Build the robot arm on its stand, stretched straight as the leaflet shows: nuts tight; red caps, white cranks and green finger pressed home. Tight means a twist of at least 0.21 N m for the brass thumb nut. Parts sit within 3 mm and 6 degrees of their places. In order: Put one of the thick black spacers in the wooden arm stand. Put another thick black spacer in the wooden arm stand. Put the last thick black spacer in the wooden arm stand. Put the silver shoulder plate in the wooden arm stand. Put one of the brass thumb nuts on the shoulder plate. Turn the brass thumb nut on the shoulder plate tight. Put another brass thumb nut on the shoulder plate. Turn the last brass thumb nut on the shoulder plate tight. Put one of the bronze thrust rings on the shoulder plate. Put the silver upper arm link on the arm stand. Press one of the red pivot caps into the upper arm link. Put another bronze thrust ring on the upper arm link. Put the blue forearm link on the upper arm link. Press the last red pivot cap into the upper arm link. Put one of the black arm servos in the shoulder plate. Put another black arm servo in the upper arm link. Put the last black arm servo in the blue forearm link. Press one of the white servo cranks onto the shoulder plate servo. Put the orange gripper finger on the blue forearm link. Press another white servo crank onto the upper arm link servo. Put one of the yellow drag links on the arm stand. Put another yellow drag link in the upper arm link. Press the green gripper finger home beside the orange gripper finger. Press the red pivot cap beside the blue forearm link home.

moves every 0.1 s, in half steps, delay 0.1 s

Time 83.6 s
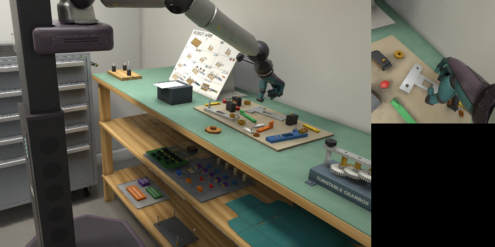C521 R587597574500600500576500565030t516516607i516578608m506543575r490540566l478539559e497502522

hold
hold
hold
R496496502
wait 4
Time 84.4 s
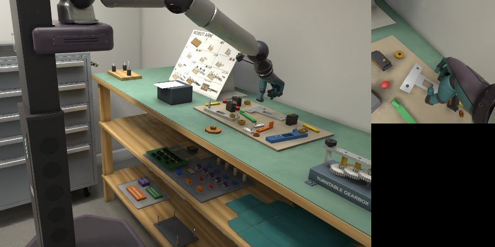C521 R587597574500600500576500565030t516516607i516578608m506543575r490540566l478539559e497502522

R498522500
R498544500
R498558500
R498556500
R498550500
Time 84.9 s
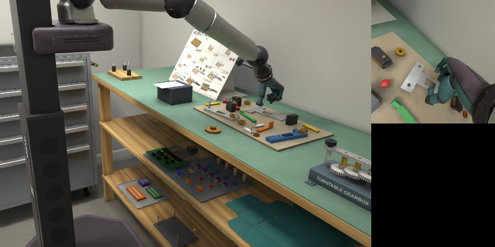C521 R587602574500600500576500565030t516516607i516578608m506543575r490540566l478539559e498506524

R496544500
R496530500
hold
R498504500
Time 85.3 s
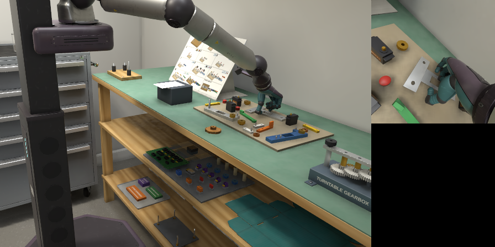C521 R587610574500600500576500565030t516516607i516578608m506543575r490540566l478539559e497513525

hold
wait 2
Rt501505499i501495500
hold
Rt501505500i501495500
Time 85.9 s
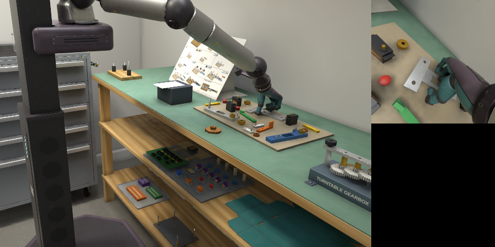C521 R587610574500600500576500565028t516517607i516577608m506543575r490540566l478539559e497513526

Rt500499500i501495500
Ri500495500
Rt500503499i500496499m500500499r500500499
Rt501510498i501493497m500500497r500500497l501500497
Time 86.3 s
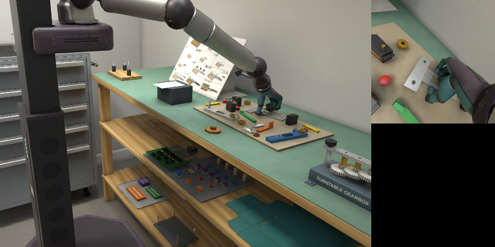C521 R587611574500600500576500565024t517519606i517571608m506543575r490540566l478539559e497513526

Rt501515496i502489495
Rm500500497r500500497
Rt501516496i502486495m500500497r500500497l501501497
Rm500500497
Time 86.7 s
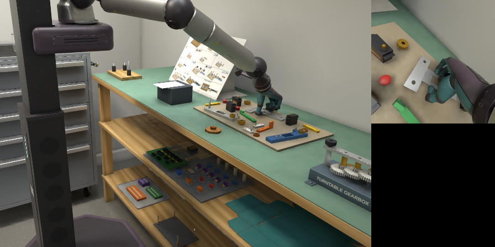C521 R587611574500600500576500565022t517521606i517571607m506543571r490540563l479539557e497513526

Rm500500497r500500497
Rm500500497r500500497l500500498
hold
R498496500m500500497r500501497l500500498
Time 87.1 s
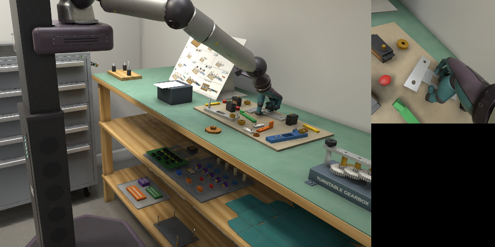C521 R587611574500600500576500565021t517521607i517571608m506544568r491540560l479540554e497513526

R498482500
R498462500e499472488
R498424500m500501498r499501499l500501499e497444478
R498392500
